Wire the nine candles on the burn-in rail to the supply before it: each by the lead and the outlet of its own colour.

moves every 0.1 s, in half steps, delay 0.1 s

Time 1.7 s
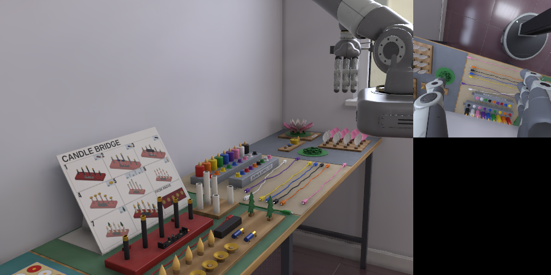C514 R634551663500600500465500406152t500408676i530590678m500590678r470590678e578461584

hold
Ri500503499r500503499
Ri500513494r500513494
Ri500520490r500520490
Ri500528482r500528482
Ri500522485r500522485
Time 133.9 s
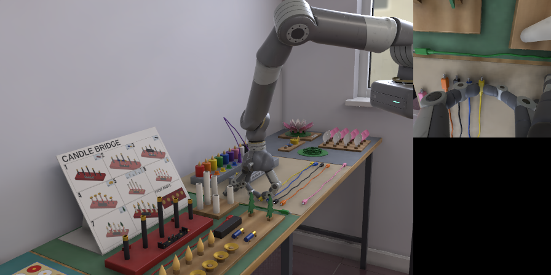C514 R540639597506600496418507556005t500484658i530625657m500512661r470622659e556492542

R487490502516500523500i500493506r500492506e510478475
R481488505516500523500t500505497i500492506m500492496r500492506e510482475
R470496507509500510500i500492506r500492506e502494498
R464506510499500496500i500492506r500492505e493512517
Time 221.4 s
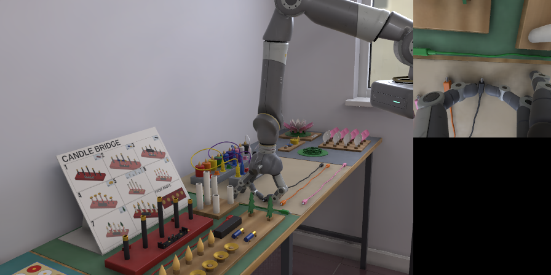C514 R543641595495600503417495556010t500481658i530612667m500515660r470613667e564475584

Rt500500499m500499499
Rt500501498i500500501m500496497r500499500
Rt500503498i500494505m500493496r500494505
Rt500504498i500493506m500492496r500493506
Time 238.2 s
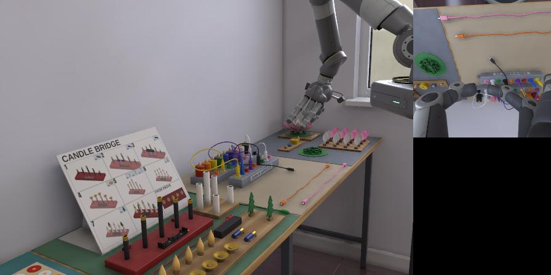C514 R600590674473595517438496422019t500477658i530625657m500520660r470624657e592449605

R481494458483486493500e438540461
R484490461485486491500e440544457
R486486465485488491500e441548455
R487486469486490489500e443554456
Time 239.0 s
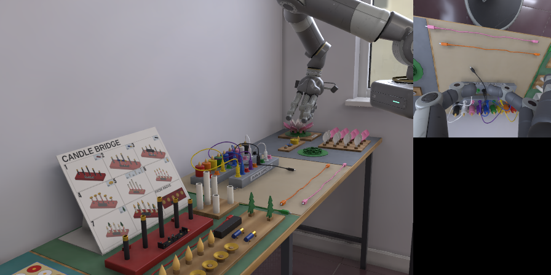C514 R593584660484599495450487414019t500477658i530625657m500520660r470624657e567469586

R482492499501492494500e469556468
R482492499501492496500e472554471
R482492499501492496500e478554476
R482492501503492496500e480554474
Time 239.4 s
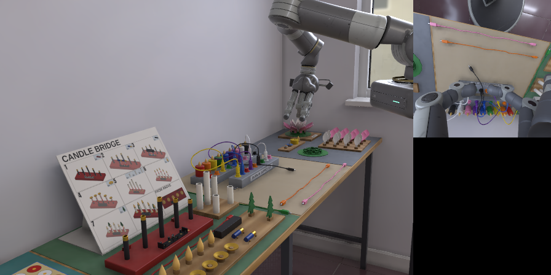C514 R590582659489599494455490411019t500477658i530625657m500520660r470624657e559482578

R480492501503492496500e482550473
R480492501503492496500e486548477
R480494499503492496500e488544476
R480494499505492497500e490538474
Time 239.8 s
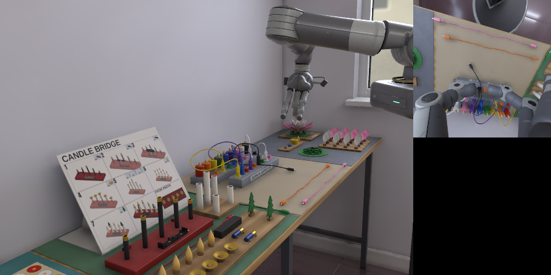C514 R585580659493600496460493409019t500477658i530625657m500520660r470624657e555493572

R480494497505492497500e492540476
R483494495503490496500e493540481
R483496495501490496500e495536483
R483496495503492496500e497532483
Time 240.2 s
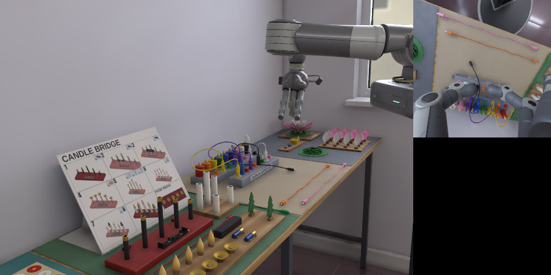C514 R581579659496600498467497406019t500477658i530625657m500520660r470624657e553502567

R485494495502494498500e497526481
R487494496502494498500e498522486
R489496496500494498500e498524487
R489498496500494498500e499522494
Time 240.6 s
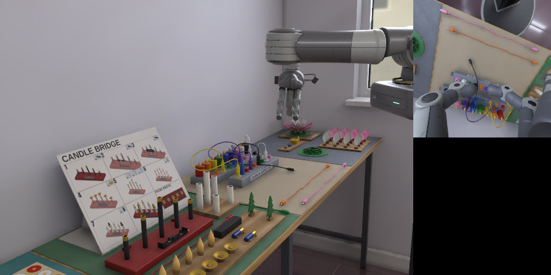C514 R578577658498600500471499404019t500477658i530625657m500520660r470624657e553509563

R490500496500494498500e499516492
R492498497e499508492
R496498497500498498500e499508492
R498498498e500506498
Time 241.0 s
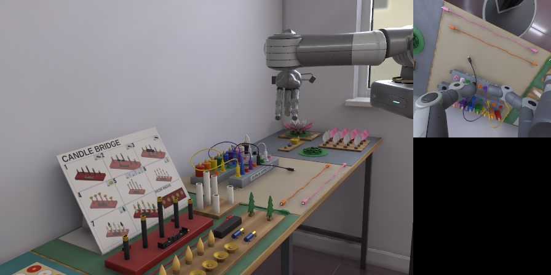C514 R576577657500600500474500403019t500477658i530625657m500520660r470624657e553512561

R498500500500498500500
R500500500
hold
hold
R503522507500496500500
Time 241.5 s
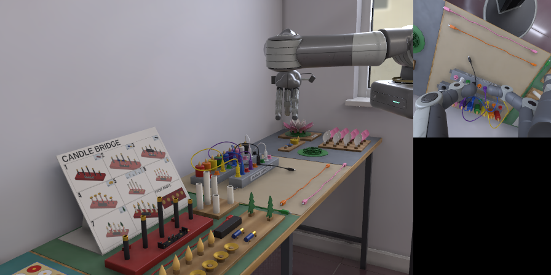C514 R575577657500600500476500403019t500477658i530625657m500520660r470624657e553513561

R508550515500488500500
R512582526498480502500e505558531
R515604533498476502500e509574540
R516614535498472500500e514578539
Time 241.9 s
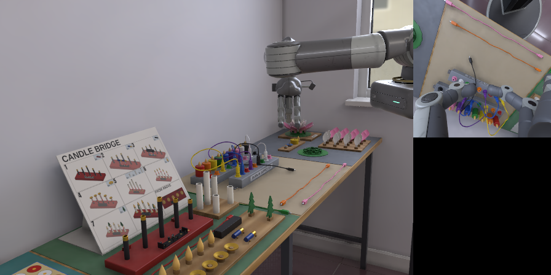C514 R577588660500600499484499401019t500477658i530625657m500520660r470624657e553520565

R516616535500472500500e520580540
R516616537500472502500e524580539
R516616535500472502500e528578537
R514604527500478502500e528568529
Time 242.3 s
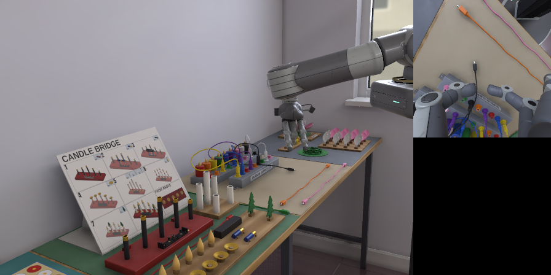C514 R580613668501600497506497400019t500477658i530625657m500520660r470624657e557538574

R509588518500486500500e525556518
R505564509502492500500
R501542504e508516503
R500520500e500500502
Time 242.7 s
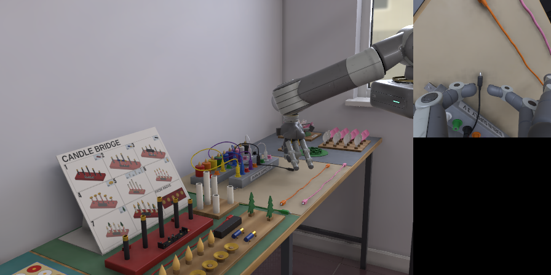C514 R583633672501600496518496402019t500477658i530625657m500520660r470624657e563550579

Re498498500
hold
hold
hold
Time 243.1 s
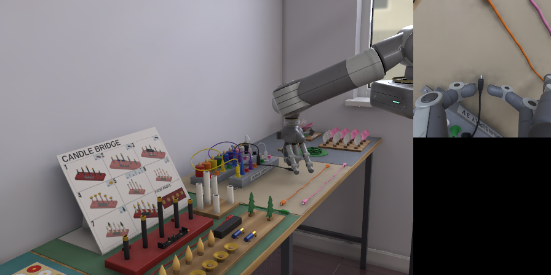C514 R583636672500600497518497402019t500477658i530625657m500520660r470624657e562550579

R492516499500502500500t500504500m500496500
R488530498500504500500t500505500e502502502
R492530499m500496500e499496506
R498520500t500504500m500495500e499494506
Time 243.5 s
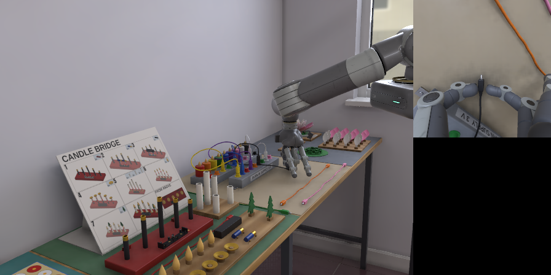C514 R581640672500600497516497401013t500481658i530625657m500517660r470624657e563550579

R498510500t500503500
Rt500500501m500501500
Rt500499500i500499501m500498499
Rt500501499i500494505m500495497r500497503
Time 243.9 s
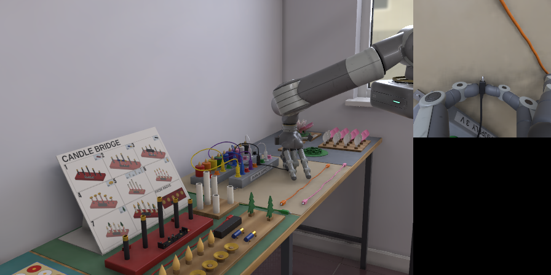C514 R581642672500600497516497401010t500483658i530625657m500516660r470624657e563550580

R500498498t500502498i500493506m500492496r500492507
R500490498498498500500i500492506r500491508
R500474500498492498500t500504498i500492506r500491507
R500458502497484493500i500492506r500491507
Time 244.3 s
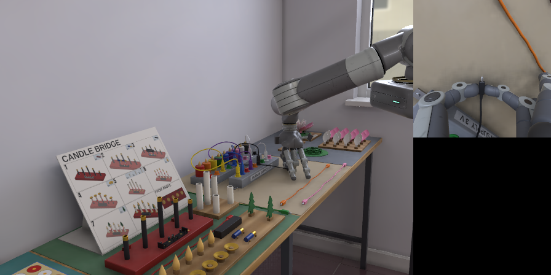C514 R581640672501600496518496402008t500482657i530617663m500513659r470617664e562549580

R498444510495476491500i500492505r500493505
R494436523494468489500i500492505r500493505
R487452553492462485500i500492505r500496502e510492548
R482474580493458483500i500492505m500494498r500497502e526508573
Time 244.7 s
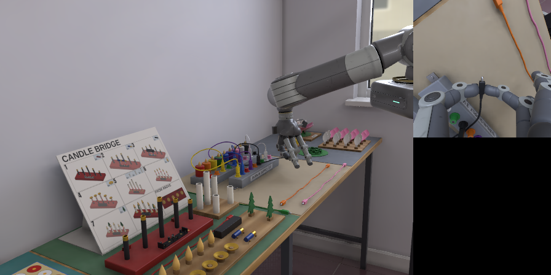C514 R580628676509599494537491408008t500483657i530608669m500513659r470609670e561544582

R480492594494460485500i500492505
R478500594498462487500i500492504r500496502
R481506578500468488500t500504499m500493497r500498501
R482514558502474490500e527496555
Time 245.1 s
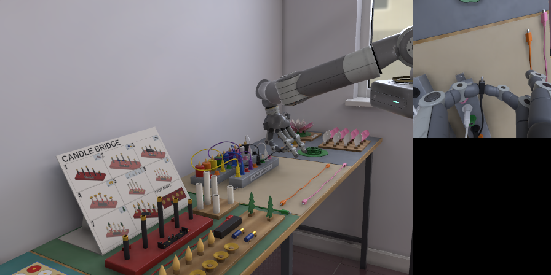C514 R576626696523597494561481423008t500483657i530598675m500513660r470605672e568545600

R486522534503486496500i500497501r500497501e517496531
R490526512502496500500e508498512
hold
R498504498r500495502
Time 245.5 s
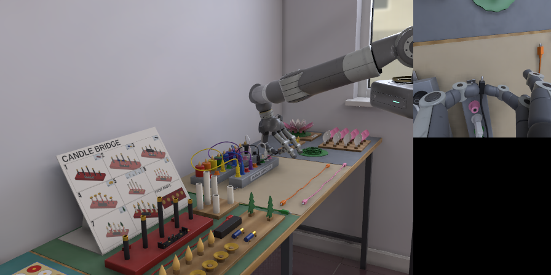C514 R574630702527596496567478429007t500483657i530595676m500513660r470601674e573544609

hold
Rr500495502
hold
hold
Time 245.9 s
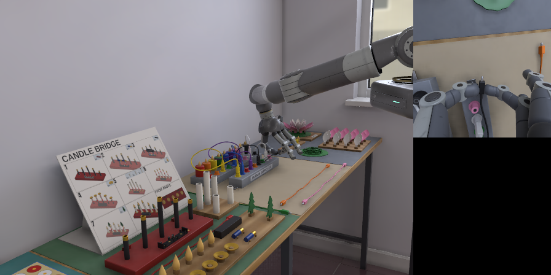C514 R574631702527596497567479429007t500483657i530594676m500513660r470596675e573544609

hold
R500500500
Re496486499
hold
R498500500e495482503
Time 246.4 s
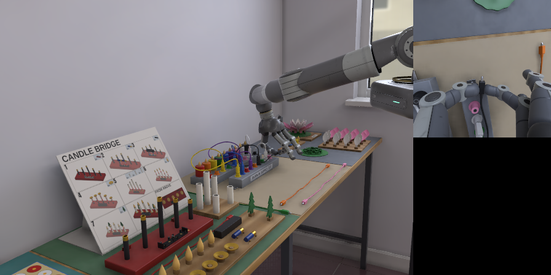C514 R574631702527596497567479429007t500483657i530594676m500513660r470595676e572543609

R500508500503498496500e494488497
R500514500507498493500e494502489
R500522498510498491500
R498524500510496491500
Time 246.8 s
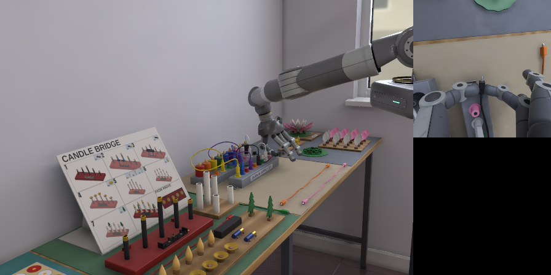C514 R574633702530595500567479429007t500483657i530594676m500513660r470595676e571541608

R498522500510496491500
R498518500507498493500
R500510498505500495500e497502493
Re496498497
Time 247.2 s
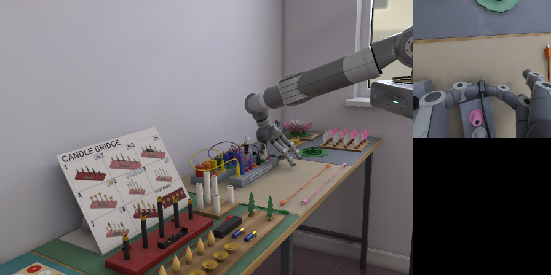C514 R574637702535593507568479429007t500483657i530594676m500513660r470595676e571546605

R500500500
hold
Rt500506497i500502499m500491495r500501500
Rt500512494i500506497m500481489r500505498
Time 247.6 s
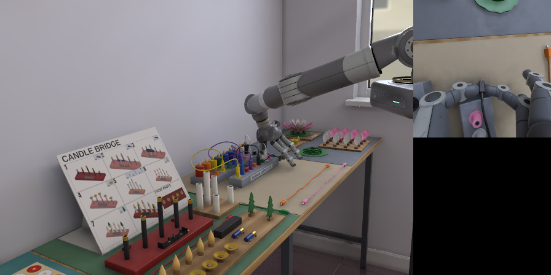C514 R574637702536593507567479429007t500483657i530594676m500513660r470595676e571546605

R500498500t500518489m500472480
R502486502500502502500t500519488i500502499m500470479r500501499
R505466505497506504500t500519488i500498501m500470479r500498501
R506436503491522515500i500496502r500496502
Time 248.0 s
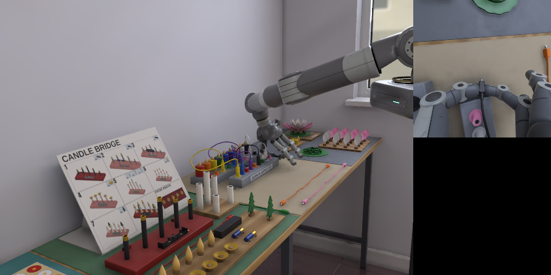C514 R574635702535593506567480428005t500484657i530599674m500513659r470599674e571545605

R504410503487540526500
R503392505486550532500
R501388504486554536500
R488396510489556541500
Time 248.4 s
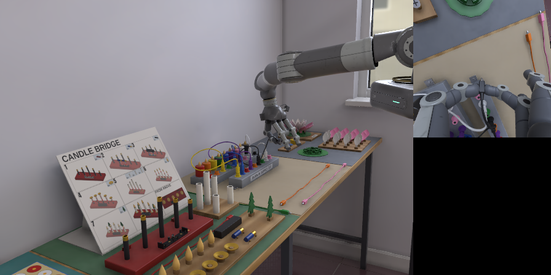C514 R574615703515598491546485412005t500484657i530596676m500513659r470596676e570528612

R474410522493558543500e526408541
R449436536496556546500e528438537
R427464550501556545500e527458531
R417492557507556544500e515482519
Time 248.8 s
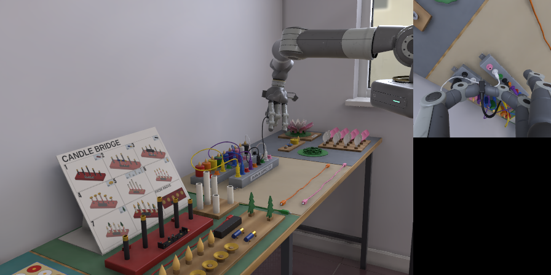C514 R565599709477597489509491401005t500484657i530596676m500513659r470596676e574508620

R420516555511552540500e500506500
R441554539508534526500e501538504
R466586523504512511500e512560512
R488594512e514566515
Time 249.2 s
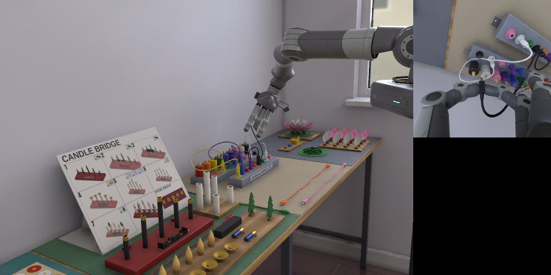C514 R549605719455589504480494402005t500484657i530596676m500513659r470595676e576510622

R497582504
R500560498
R502540498
R500522500
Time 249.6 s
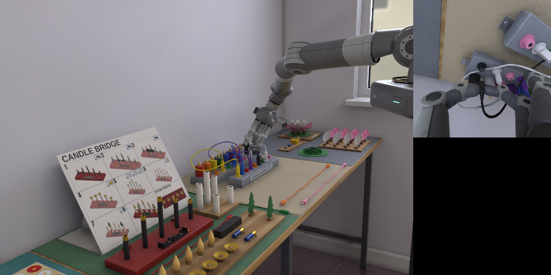C514 R548621720454589505480495402005t500484657i530596676m500513659r470595676e579521625

hold
hold
hold
hold
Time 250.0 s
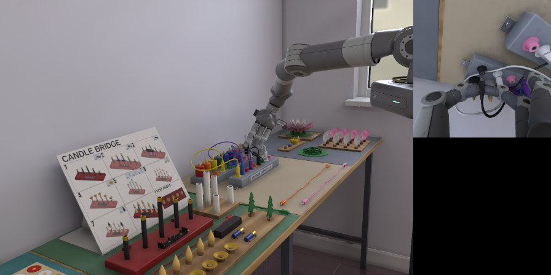C514 R548623720454589505480495402005t500484657i530596676m500513659r470595676e580523626

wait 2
R502500498501500504500
R503504496504502513500
R503508496504502515500
R500510498503500509500
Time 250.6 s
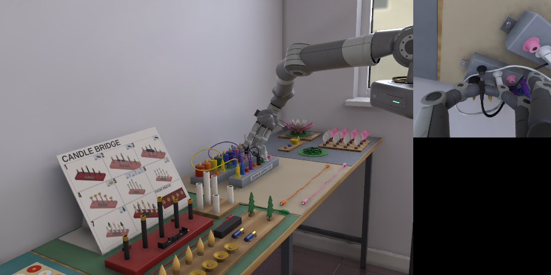C514 R548623720450586506479495402005t500484657i530596676m500513659r470595676e580523625

R500510500
R500510500
R500510500
R500510500
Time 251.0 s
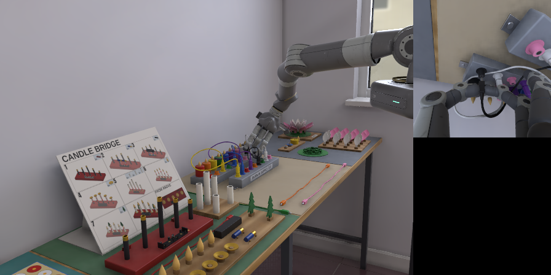C514 R548625719447584507479495402005t500484657i530596676m500513659r470595676e580524626

R500512500
R502512498
R502512498
R502516498
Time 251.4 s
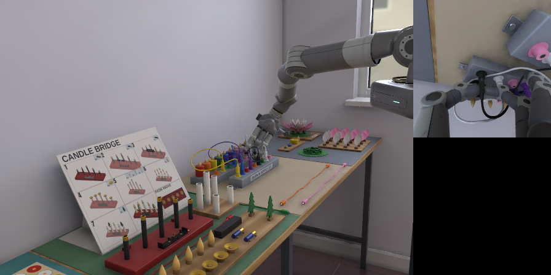C514 R548627720447584507479495402005t500484657i530596676m500513659r470595676e581525626

R502518498
R502520498
R502518498
R502516498
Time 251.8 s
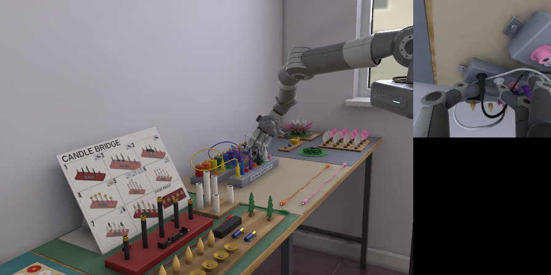C514 R548629720447584507480495402005t500484657i530596676m500513659r470595676e581526627

hold
hold
R500508498t500519488
R500502498t500513492i500508496m500479486r500508496
R500500498t500501498i500517491m500495496r500518489
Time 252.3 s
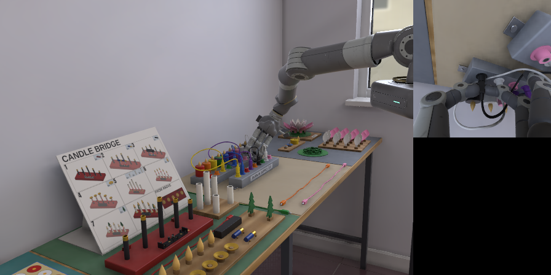C514 R548629720447584507479495402005t500484657i530596676m500513659r470596676e581526626

Rt500494501i500523486m500506501r500521487
Rt500493501i500521485m500508501r500519487
Rt500494501i500520484m500509501r500515489
Ri500516485m500505501
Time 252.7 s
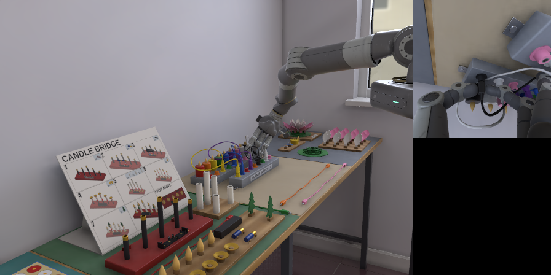C514 R548629719447584507479495402016t500479658i530618663m500518660r470618663e581526626

Rt500499500i500512488m500501500
Ri500507493
hold
Ri500505495
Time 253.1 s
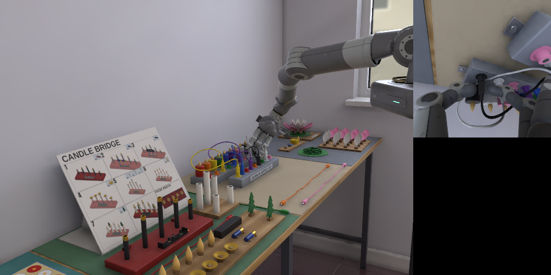C514 R548629719447584507479496402021t500477658i530628654m500521660r470625657e581526626

hold
Ri500502498
Ri500501499
R504484499i500499500
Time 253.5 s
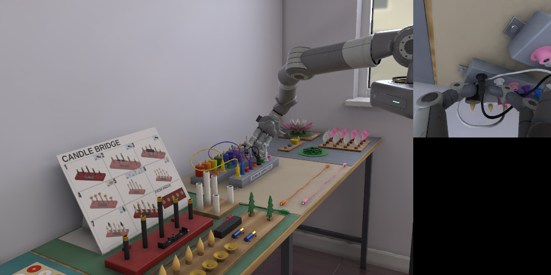C514 R548629720447584508479496402020t500477658i530629652m500521660r470625657e581526626

R509466497i500499501
R515442496505500497500i500499500
R519424495510500491500
R513418496526500480500i500500499e441444431
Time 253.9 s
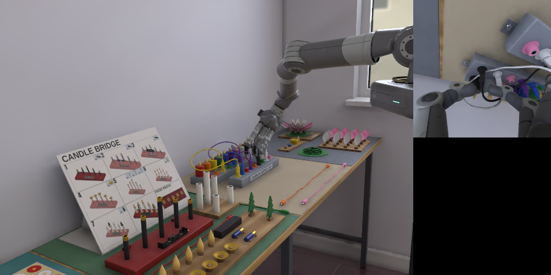C514 R551620719448585510479499402020t500477658i530625656m500521660r470625657e578521624

R507426497544502467500i500501499
R503430496555506461500i500500501
R502428498558510459500i500500501
R506416499548510468500i500500501
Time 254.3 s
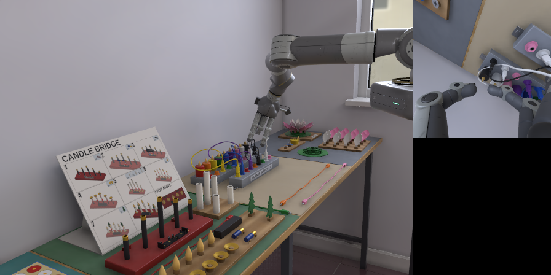C514 R553603719469586540480536409020t500477658i530626655m500521660r470625657e563514602

R509402495534508477500
R522394492518504487500i500499500
R533392485505500495500e506344487
R562426472487486494500i500501499
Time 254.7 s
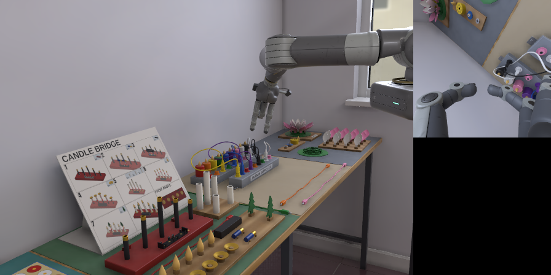C514 R557582718483579559483557420020t500477658i530623658m500521660r470625657e555514581

R593460455471466489500i500503497
R608502447466458484500i500503497
R606528447467458482500i500504496
R602542446467458478500e526496563
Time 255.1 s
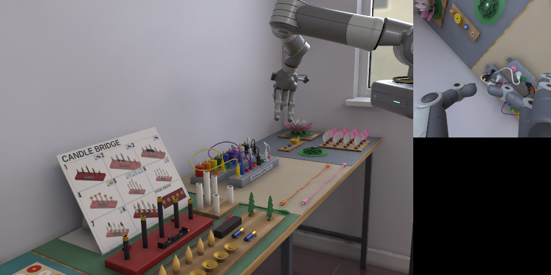C514 R577576708479590539509541409020t500477658i530621661m500521660r470625657e561487590

R602548448469458477500e519518556
R600556450474458473500
R595564453476456472500
R591574457480456474500
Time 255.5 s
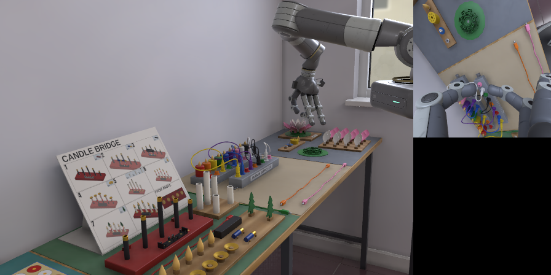C514 R599588696488598514544518412020t500477658i530621660m500521660r470625657e565489601

R584584459485456481500
R575592464486458487500e505574529
R568596469488460488500e506584525
R555600475493472491500e505580519
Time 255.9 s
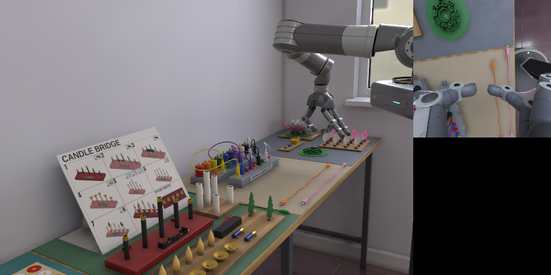C514 R617607687499600500572501430020t500477658i530621660m500521660r470625657e566503608

R538602480497486495500e509572516
R524594488e510564512
R514584492e510554510
R507562495e508542503
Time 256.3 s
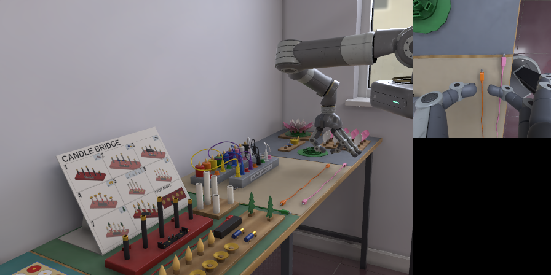C514 R625628684502600497579497439020t500477658i530621660m500521660r470625657e569519612

R502538498
R500518500
hold
hold
